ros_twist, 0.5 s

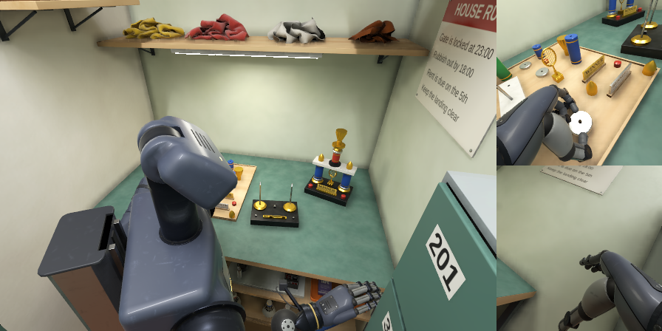R 469 -83 908, 84 -2 -54, 54 -2 84, 96, tips 15 -12 123, 21 106 124, 4 106 125, -13 107 122, -28 104 102. L 84 567 814, 22 -37 -90, -86 -51 0, 23, tips 16 -18 109, 17 -69 108, 6 -44 69, -10 -40 61, -21 -40 56. Base. Camera 78 -361 1602, 24 80 -55, 96 -29 -1

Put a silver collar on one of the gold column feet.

right_twist: {linear: {x: 0.000, y: 0.000, z: 0.000}, angular: {x: 0.00, y: 0.00, z: 0.00}}
right_gripper: {position: 0.096}
right_thumb: {thumb_x: 0.000, thumb_y: 0.000, thumb_z: 0.000}
right_index: {index_x: 0.000, index_y: 0.000, index_z: 0.000}
right_middle: {middle_x: 0.000, middle_y: 0.000, middle_z: 0.000}
right_ring: {ring_x: 0.000, ring_y: 0.000, ring_z: 0.000}
right_little: {little_x: 0.000, little_y: 0.000, little_z: 0.000}
left_twist: {linear: {x: 0.000, y: 0.000, z: 0.072}, angular: {x: 0.00, y: 0.00, z: 0.00}}
left_gripper: {position: 0.008}
left_thumb: {thumb_x: 0.001, thumb_y: -0.005, thumb_z: -0.003}
left_index: {index_x: 0.000, index_y: 0.006, index_z: -0.001}
left_middle: {middle_x: 0.000, middle_y: 0.000, middle_z: -0.009}
left_ring: {ring_x: -0.002, ring_y: -0.002, ring_z: -0.008}
left_little: {little_x: -0.001, little_y: -0.001, little_z: -0.005}
cmd_vel: {linear: {x: 0.000, y: 0.000}, angular: {z: 0.000}}
